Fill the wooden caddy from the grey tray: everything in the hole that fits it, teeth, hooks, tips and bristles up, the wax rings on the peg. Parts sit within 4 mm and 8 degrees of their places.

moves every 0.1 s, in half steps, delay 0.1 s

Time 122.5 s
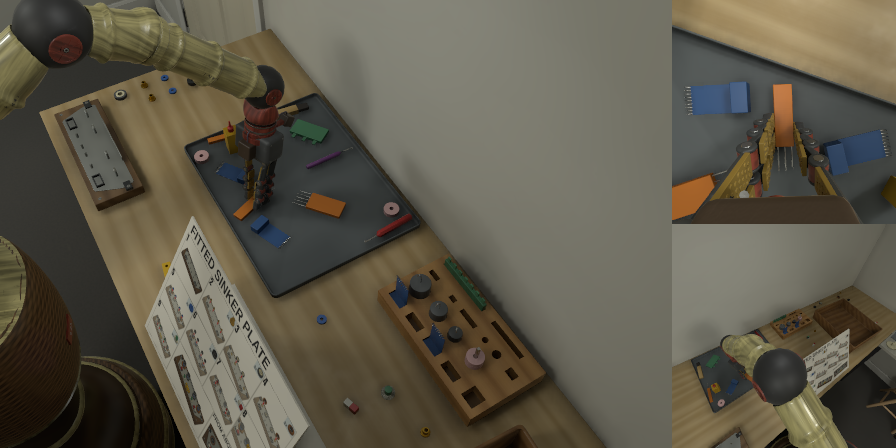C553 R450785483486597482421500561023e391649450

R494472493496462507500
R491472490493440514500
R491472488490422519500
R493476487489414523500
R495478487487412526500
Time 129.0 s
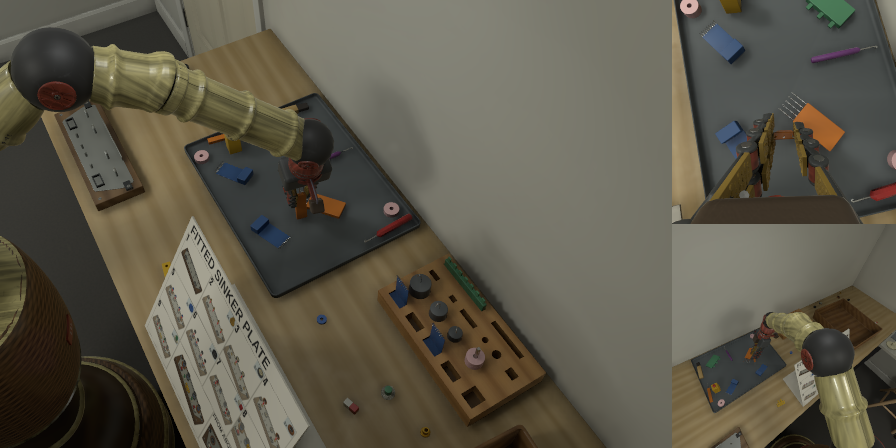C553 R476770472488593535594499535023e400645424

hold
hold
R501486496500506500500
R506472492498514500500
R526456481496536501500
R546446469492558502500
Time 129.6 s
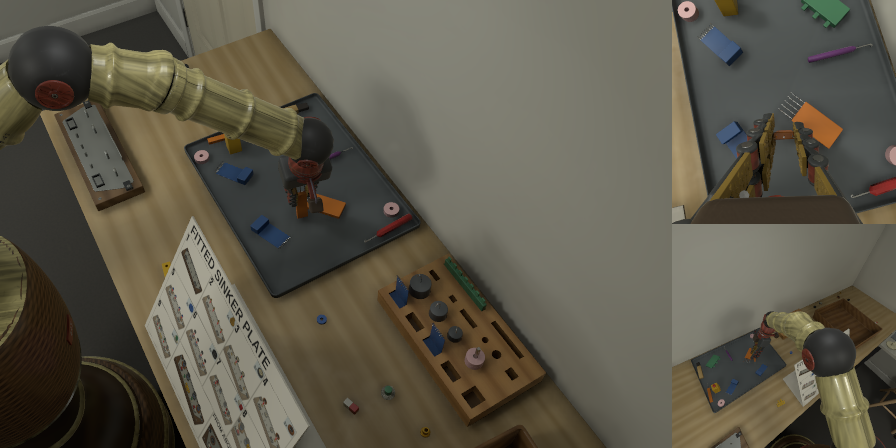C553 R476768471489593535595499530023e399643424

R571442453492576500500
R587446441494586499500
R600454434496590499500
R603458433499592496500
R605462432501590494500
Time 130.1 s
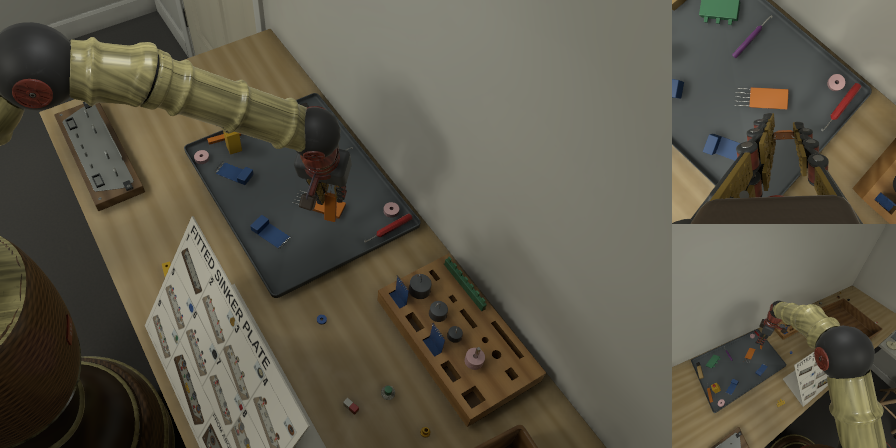C553 R495755460510595530594501466023e397639418

R605468430504584493500
R607474430504568493500
R609482429504548493500
R605496430503526495500
R601510431
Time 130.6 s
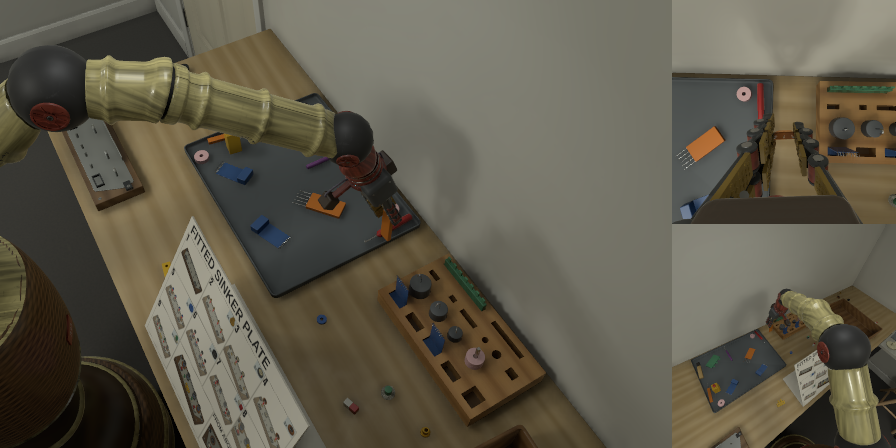C553 R523748443530593520554500416023e404645414

R585528441500502498500
R565542454
R539542474
R518530488
R501512498
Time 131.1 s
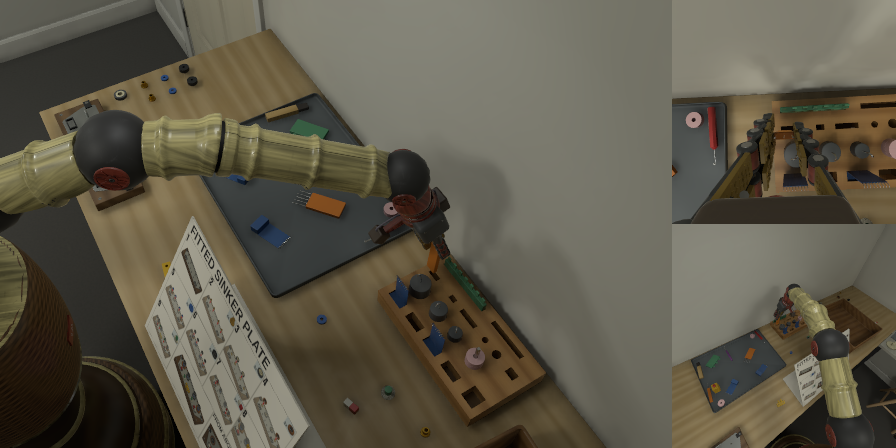C553 R543756430531593519550501414023e418667408

hold
hold
hold
hold
hold
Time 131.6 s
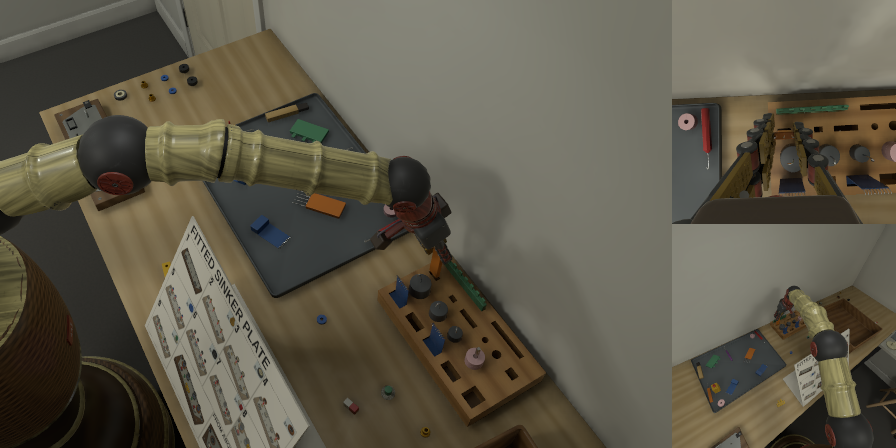C553 R544758429532593519550500414023e418668408

R496496501
hold
hold
R496496501
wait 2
R496502501500500498500
R496508501
R496514501501500496500
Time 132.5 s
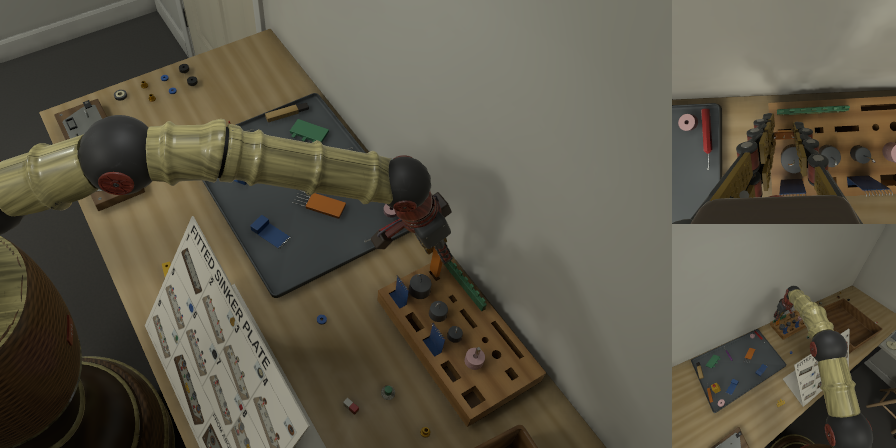C553 R544758430533593519550500414023e418668408

R496514499
R496514499
R496510501
hold
hold
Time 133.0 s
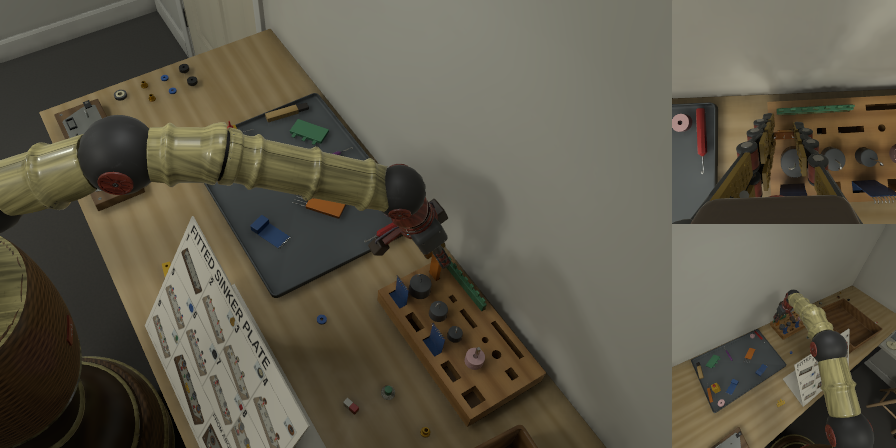C553 R543763430534592519550499414023e418669408

hold
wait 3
R496494499
hold
hold
hold
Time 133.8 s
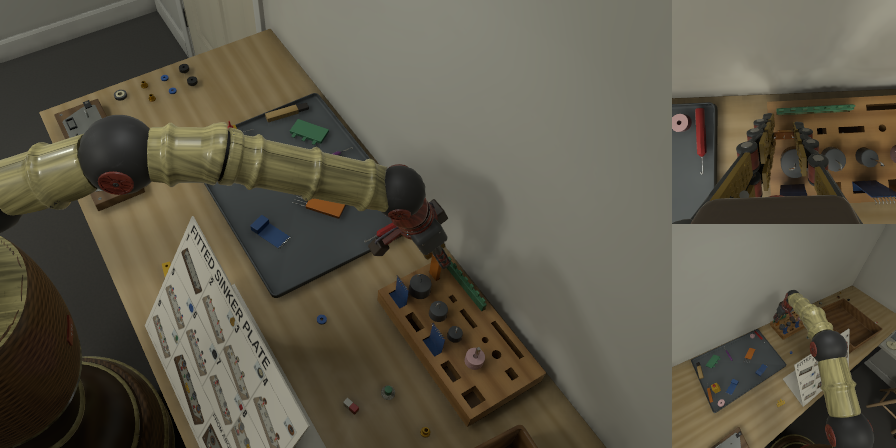C553 R543763430534592519550499414023e418668408

R498506500
R498514500
R496520501
R496516501500500500510
R496508499500500500509
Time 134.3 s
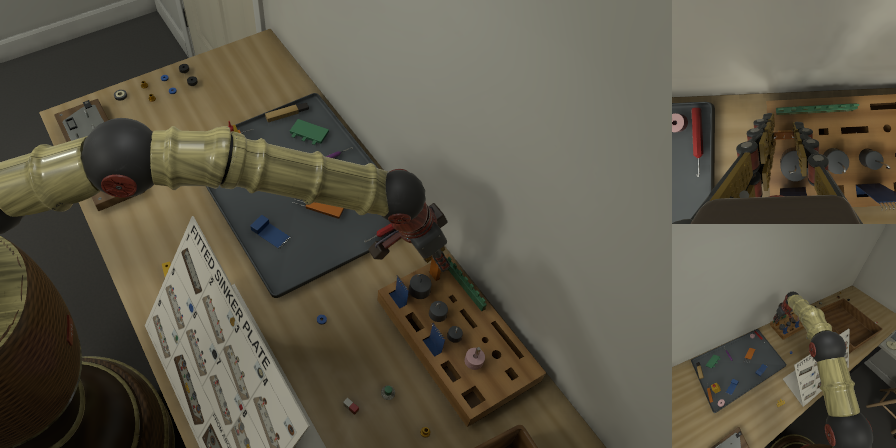C553 R544766430534592519550499414023e419670409

hold
hold
hold
hold
hold
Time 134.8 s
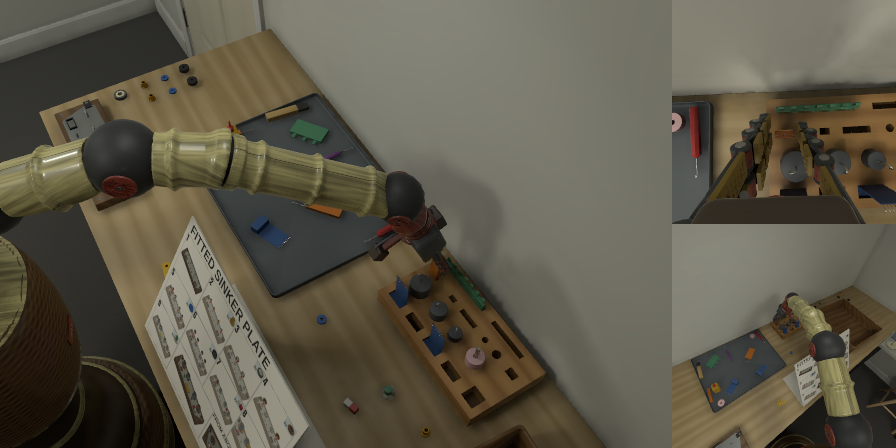C553 R543767430534592519550499414032e419671409

hold
R496480501
R496460501500500500517
R494424499500502500500
R484400502500504502500
R461388511501508506500
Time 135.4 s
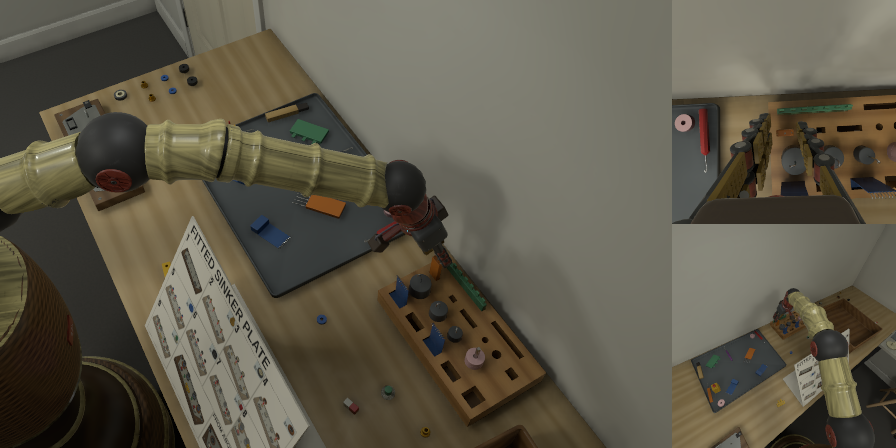C553 R543757430534592519550499413033e418667409

R436402523501512512500
R412426543502516516500
R395450561500518516500
R386468576500518516500
R388476582497518515500
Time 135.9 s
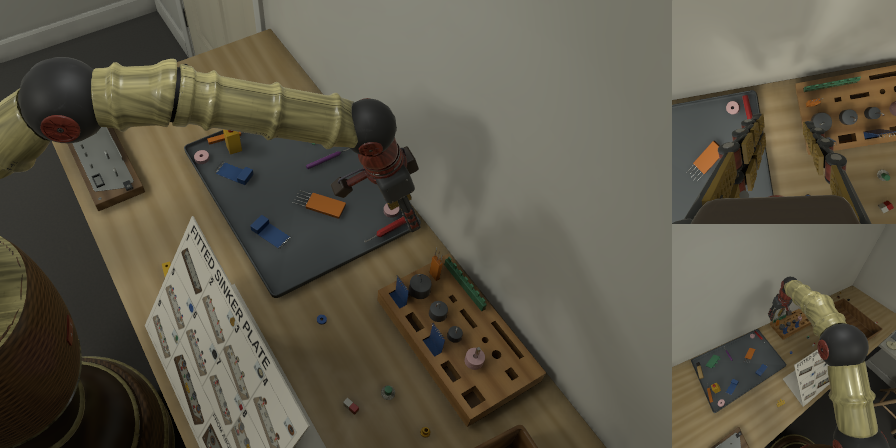C553 R524738440527595516538504408049e405647413

R388484584497518515500
R391488587497518513500
R391494587496518511500
R393496589494518510500
R394496590494518508500
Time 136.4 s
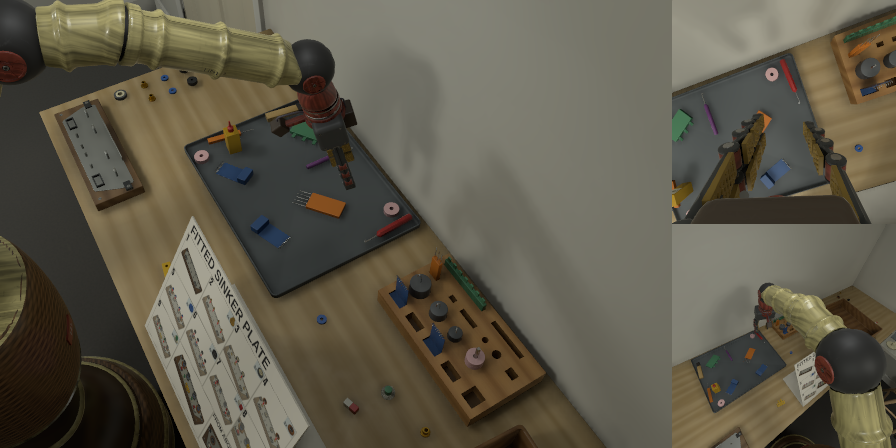C553 R496735462520597509522505403049e389631423

R396498590496518507500
R396500590495518505500
R398502590495518503500
R398504592495518503500
R400504591494518501500
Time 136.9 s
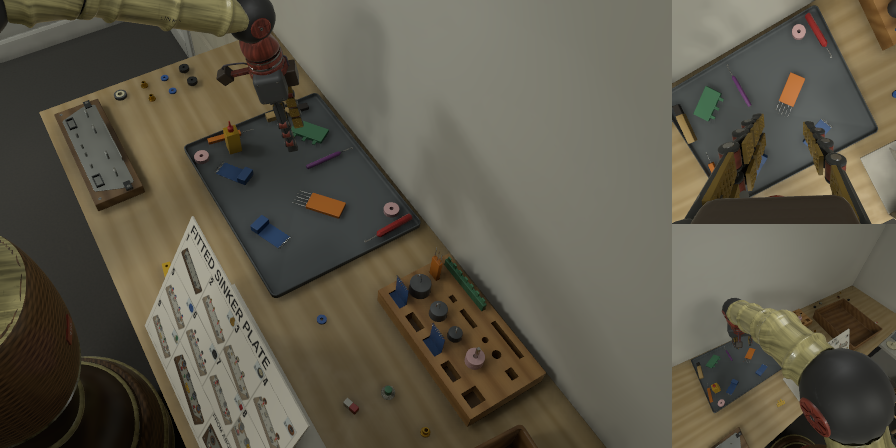C553 R470735485518598501506500400049e375625434

R402504593494518499500
R402506593495518497500
R402508593495518497500
R402510591495518495500
R402512593497520495500
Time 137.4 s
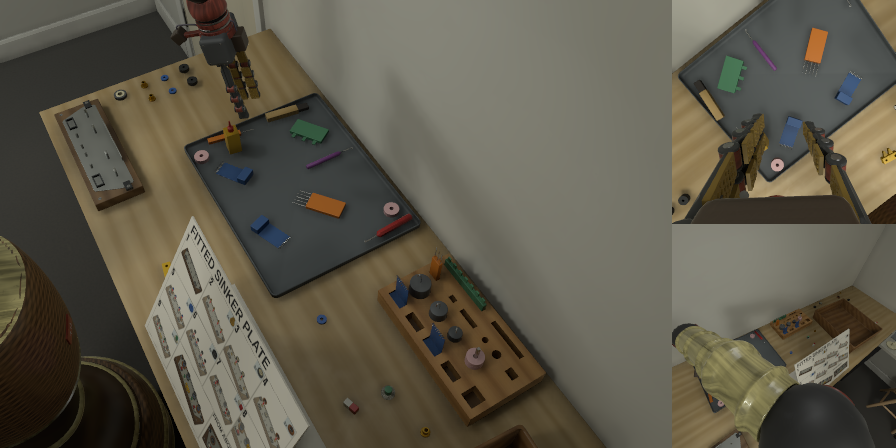C553 R445738510520598492489495401049e364624446

R405514594498520492500
R407514596498518490500
R407518596498518490500
R410522597499520488500
R415528594501520485500
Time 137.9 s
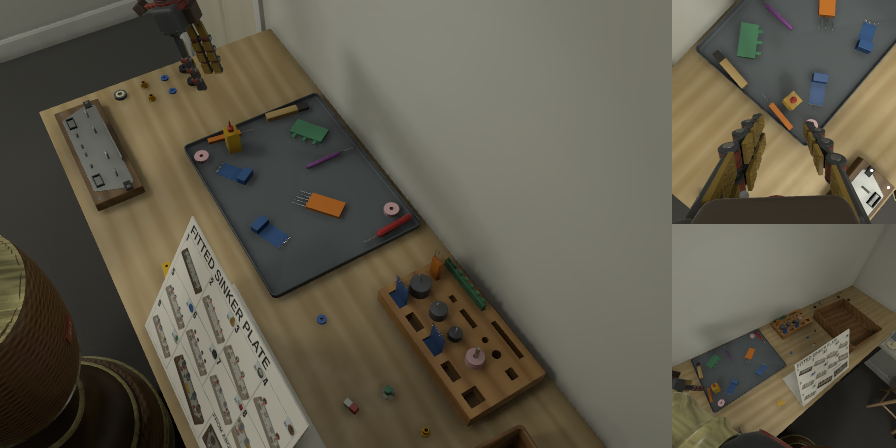C553 R420743535526595485472493404049e354629462

R426532587503518485500
R440536578505516485500
R461532554505514486500
R481524531504510491500
R494508512
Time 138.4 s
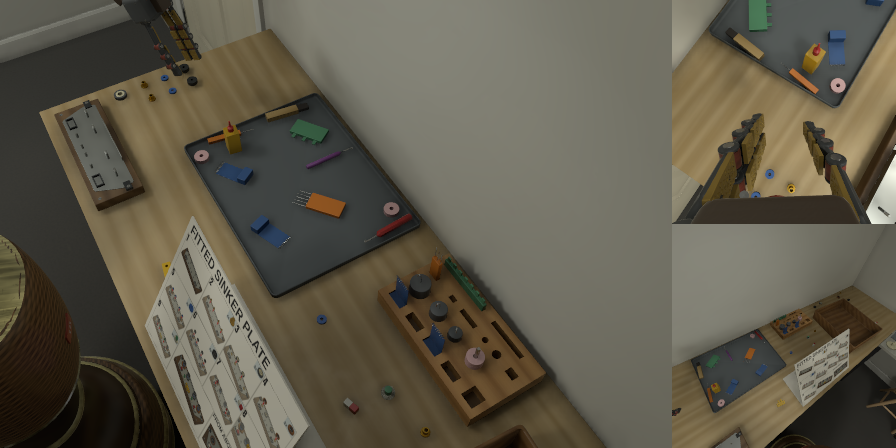C553 R405752555536592482457499410049e346639478

hold
R497496497
hold
hold
hold
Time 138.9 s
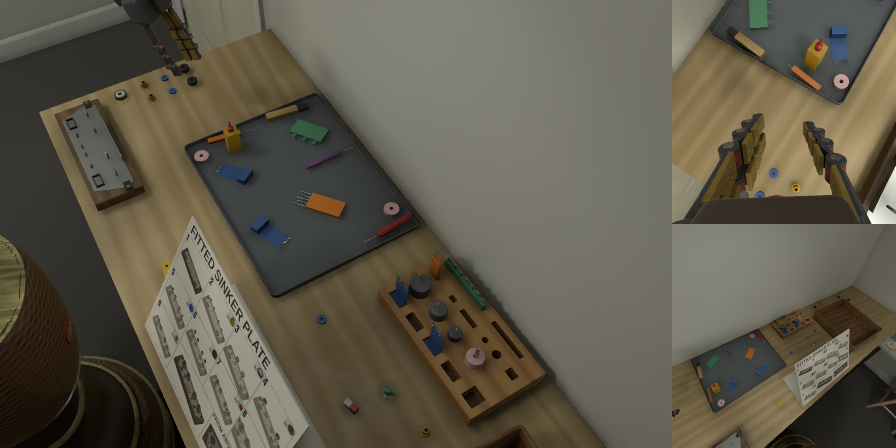C553 R405753556536592482456500410049e346641480

R501496496
hold
Re508506515
hold
hold
hold
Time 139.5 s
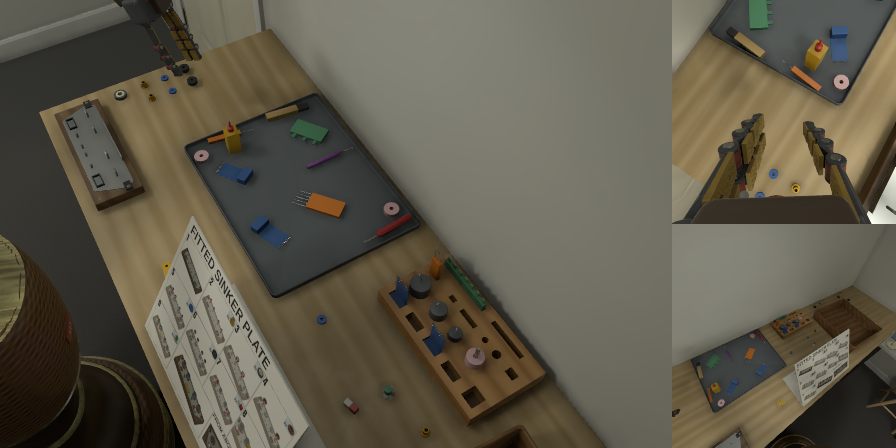C553 R405753555536592482456500410049e346641480

R499496496 B501497500
B504489500
B507476500
B511464500
B515453500
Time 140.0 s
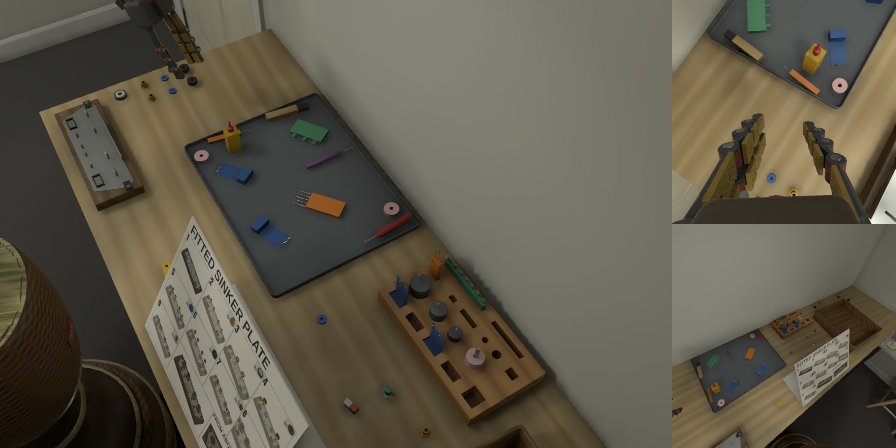C553 R407753552536591482456500410049e348640475

B519444500
B520439500
B521437500
B520437500
B519440500
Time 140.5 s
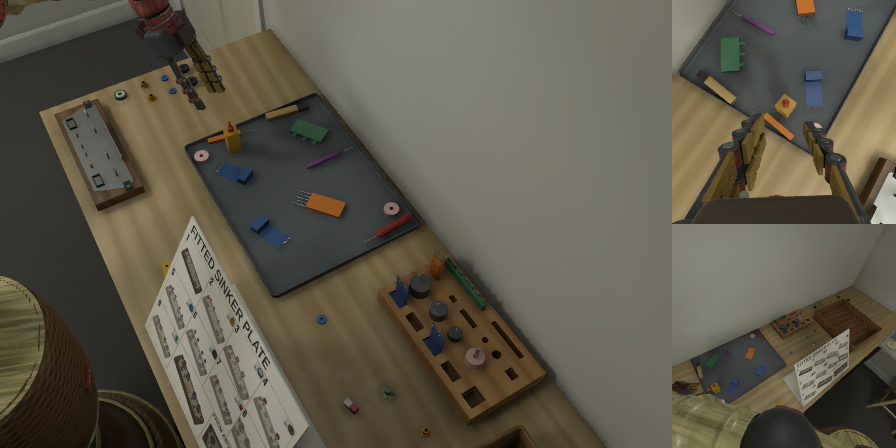C553 R423753526536592483456500410049e364640450

B517447500
B514456500
B510468500
B506481500
R496496501500500498500
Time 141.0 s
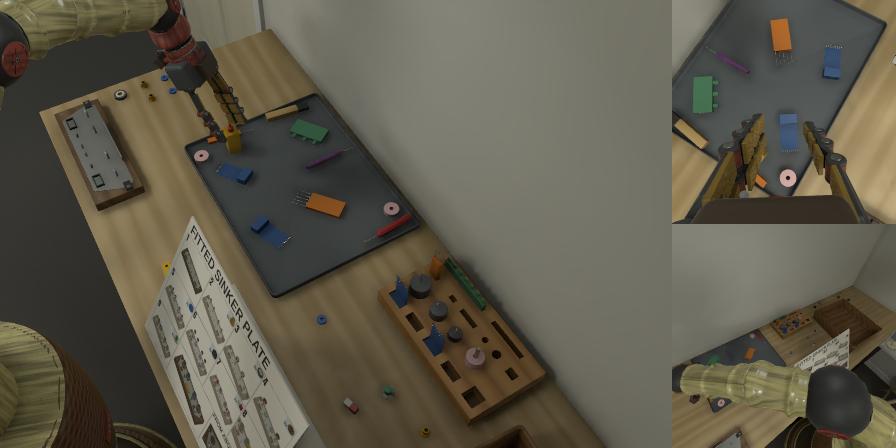C553 R437753503536592483456500410049e377641428

hold
hold
R501494494
hold
hold
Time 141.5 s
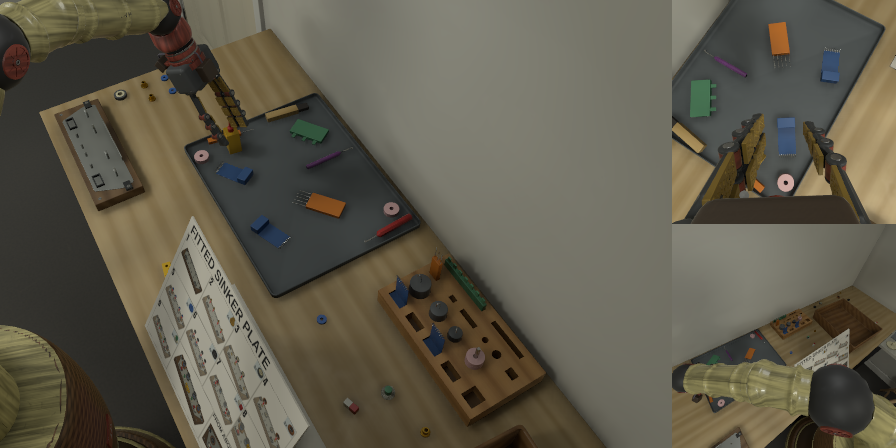C553 R437753503537591482456500410049e378641427

hold
hold
R498520499
R496548499
R496584499
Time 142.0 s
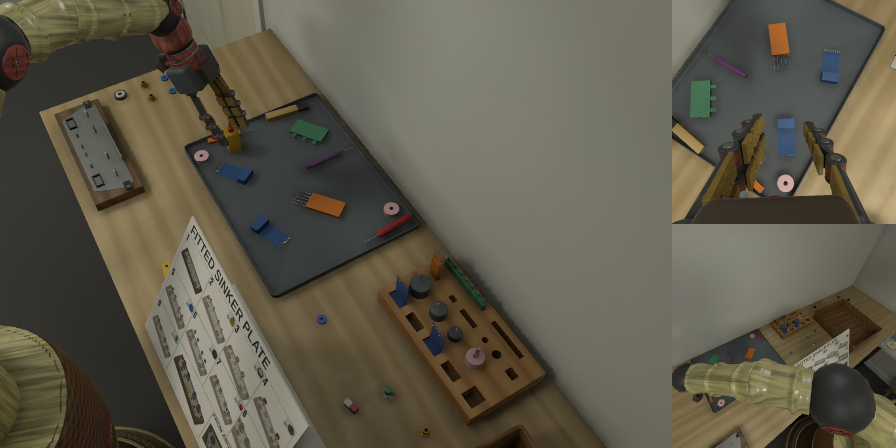C553 R437754503537591483456500410049e378641427

R494596501
R494582499
R496552499
R497520497502500501500
hold
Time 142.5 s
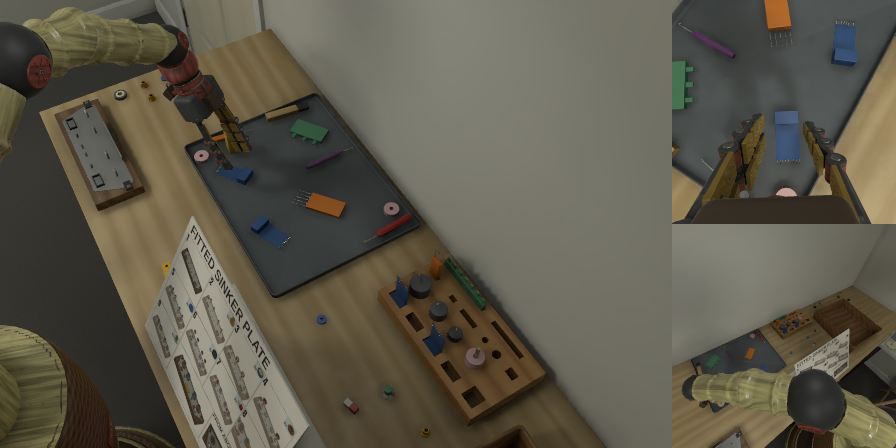C553 R437774503537591482456500410049e380651433

hold
hold
hold
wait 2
R499494496
hold
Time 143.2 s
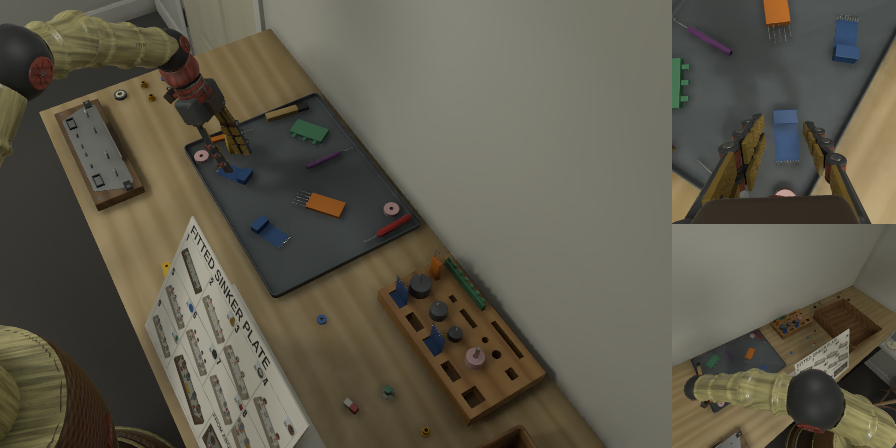C553 R436775503536592482456500410049e380651434

hold
hold
R501504496
R503510493
R504516491
R503518493
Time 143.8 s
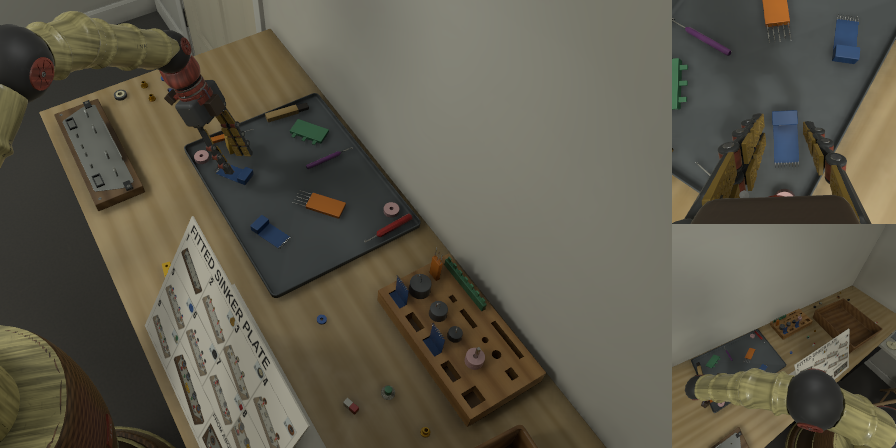C553 R437777502536592482456500410049e381652434

R501520494
R499518496
R500514498
R500512498
hold
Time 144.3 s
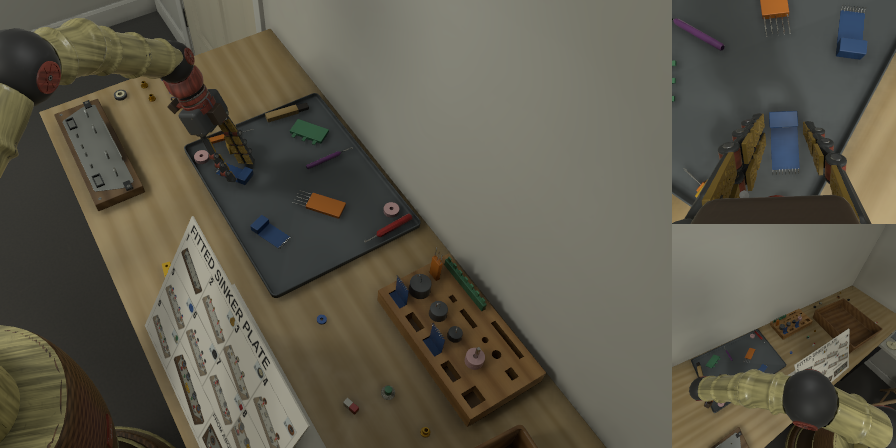C553 R437782502536592482456500410049e382655435

R497500497
hold
R497496497500500500477
R500496498
hold
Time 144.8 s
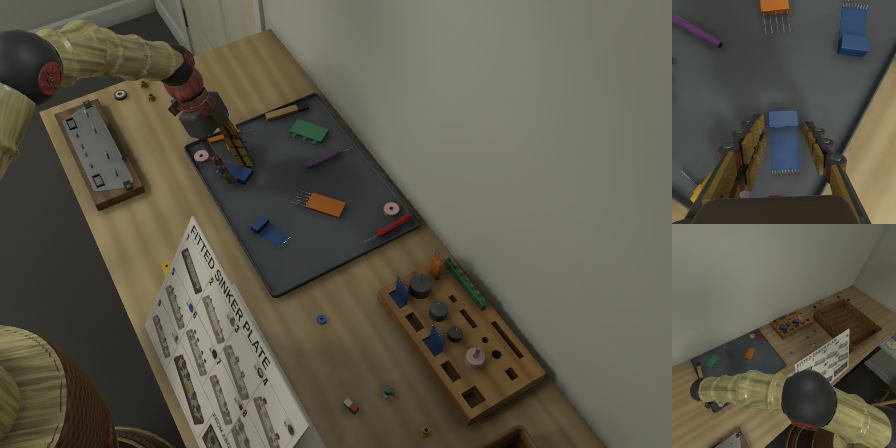C553 R437783502536592482456500410049e382655435

hold
hold
hold
hold
hold
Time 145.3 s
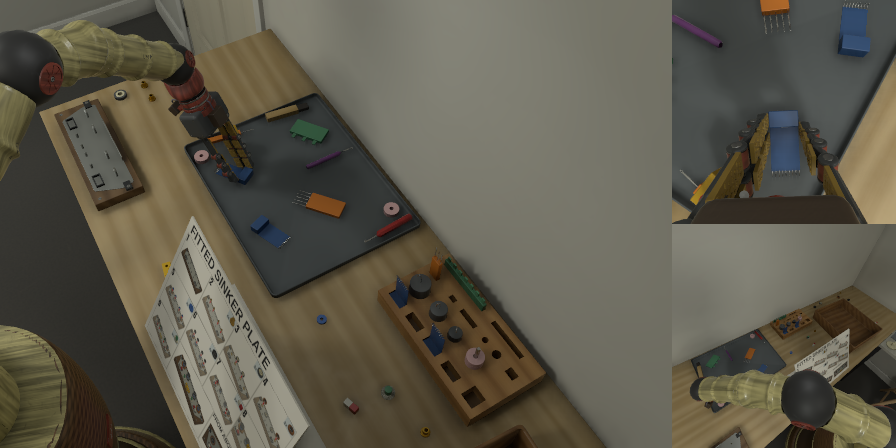C553 R438783502536592482456500410038e382655435

hold
hold
R497488497498494499500
R499480496492486500500
R499472496480466503500
R499472496468448503500
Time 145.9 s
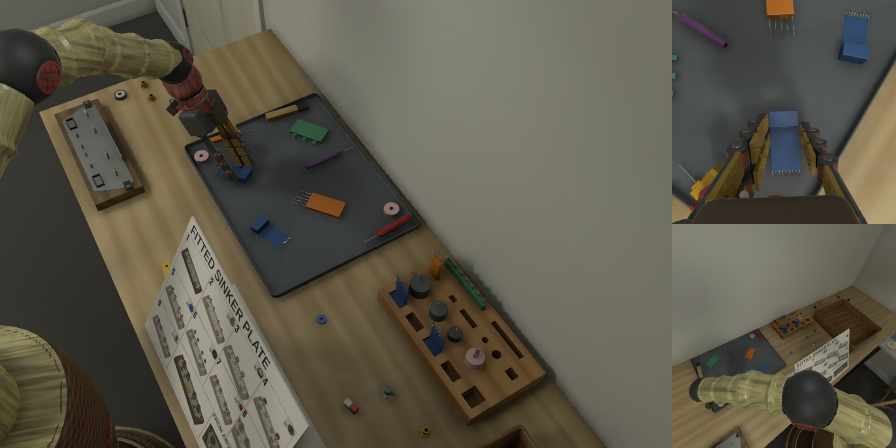C553 R438781501537591481462496407037e381655435

R499476494456432504500
R498480492450426506500
R500484490447424508500
R501488487443424511500
R500492484441426512500
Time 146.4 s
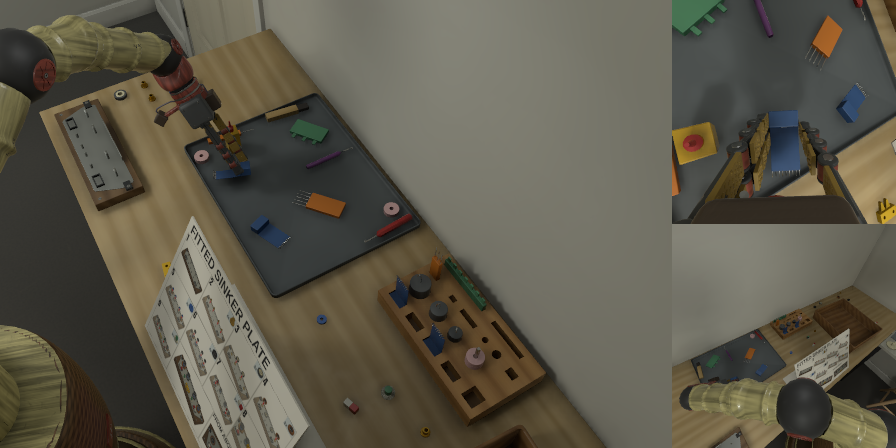C553 R438777500547584471523457413037e378657438

R500494484441428512500
R500496482440430514500
R500498484436432515500
R502500483434434515500
R502502483432434516500
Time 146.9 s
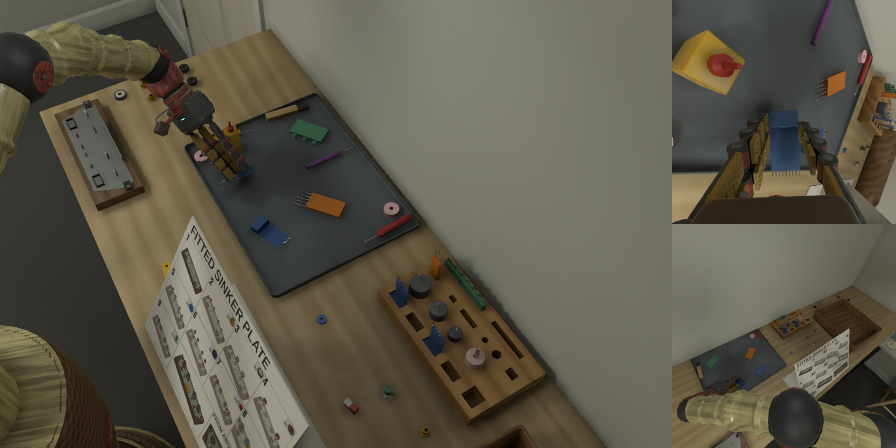C553 R438777496559571462568431476037e375662442

R502502483432438516500
R500502484430440516500
R503504485426442517500
R503504487424446518500
R503504487424450516500
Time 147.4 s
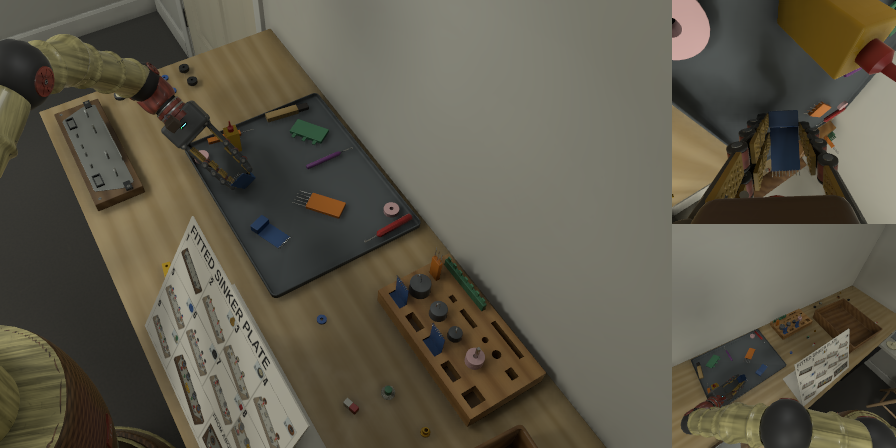C553 R439779493572555457569453555037e371668446

R504502489427454515500
R502502491443464511500
R503500493461476509500
R501498496479488505500
hold
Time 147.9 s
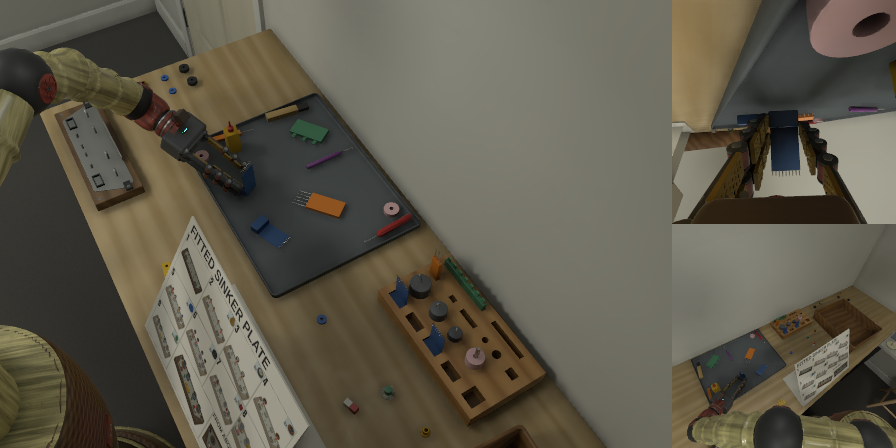C553 R440780491581541457548497588037e369675450

hold
hold
R497502497
R495508497
R498512499
R498508500500500500516
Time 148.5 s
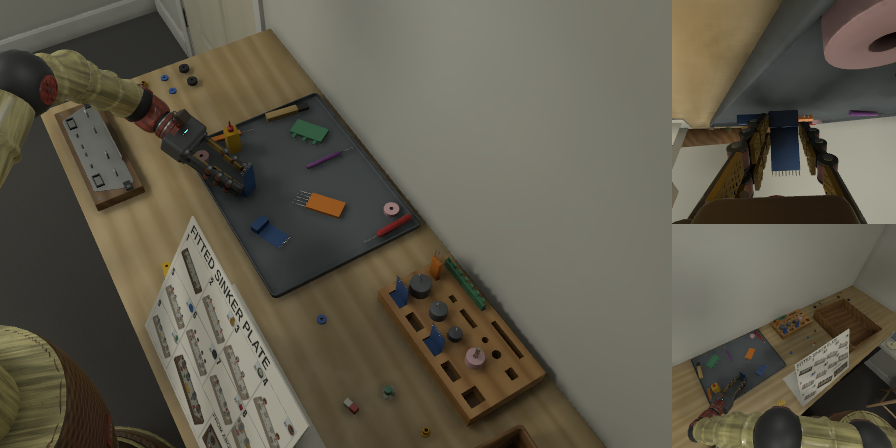C553 R440782491581540457548498588037e369677450

R500504498
hold
hold
hold
hold
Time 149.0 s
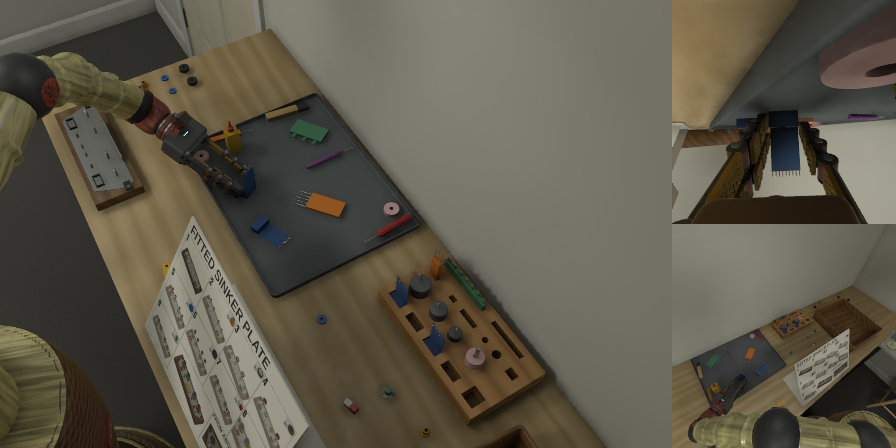C553 R440783491581540457548499588039e369678451

hold
hold
R497494497502500501500
R501488496507500511500
R505480495514500524500
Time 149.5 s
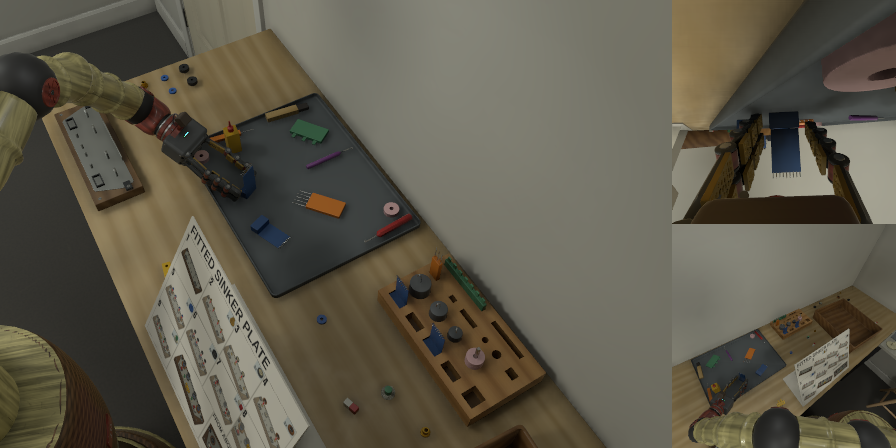C553 R440783491580541457548498588053e369678450

R508472492522500540500
R510468489529500553500
R512466489532500558500
R514466491532502558500
R512468491532502558500
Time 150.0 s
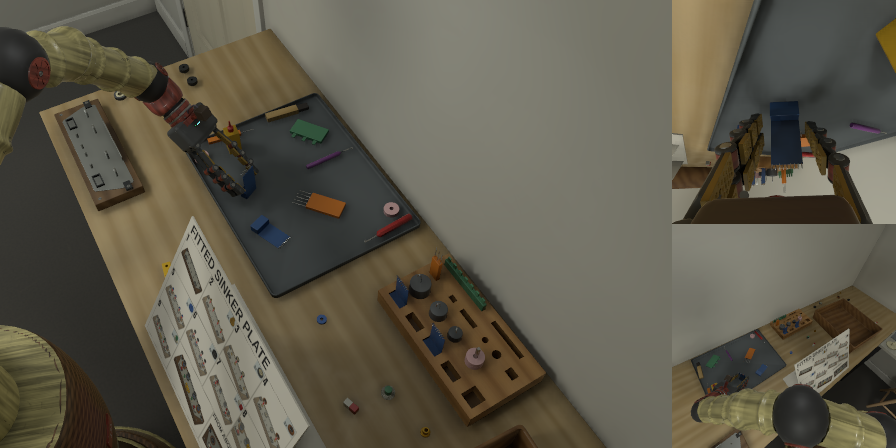C553 R442778490561573468548498588053e377655438

R512468491532500558500
R514468491532500558500
R514470491532500556500
R513476493525500547500
R509482494518500535473
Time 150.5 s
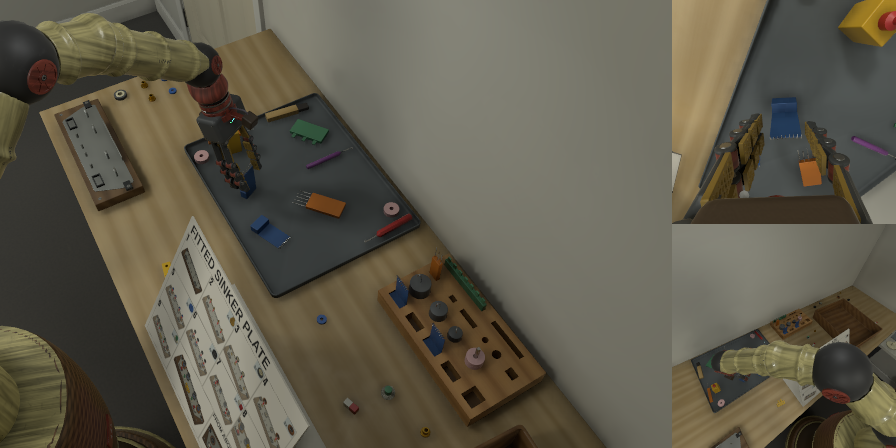C553 R446771488517598492549499587053e391640420

R501488498511500520500
hold
hold
hold
hold
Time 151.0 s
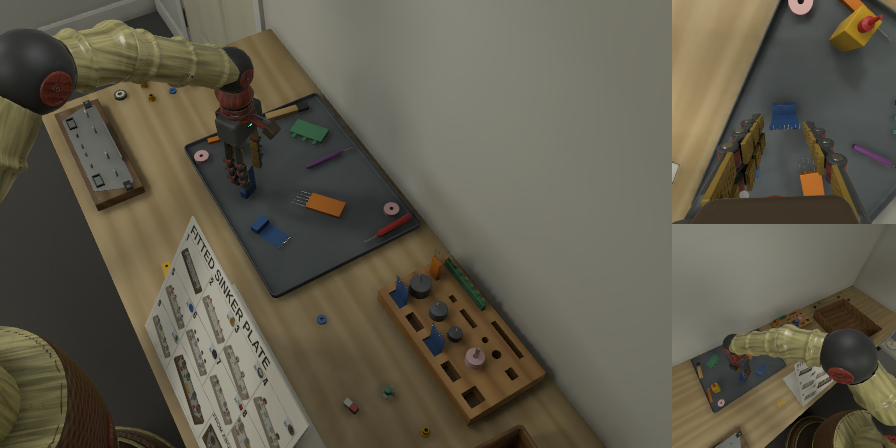C553 R447769487501600500549499587047e396639416

hold
hold
R500496498
hold
hold
R499488494502506500500
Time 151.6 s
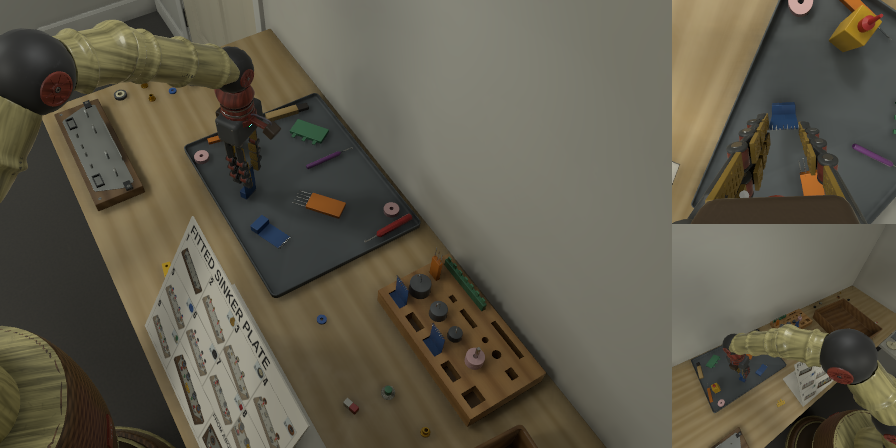C553 R448769487501600500549499587037e396639416

R500478490502516500500
R504466474502540500500
R511464458500562500500
R526466443500580502500
R537470432500590502500
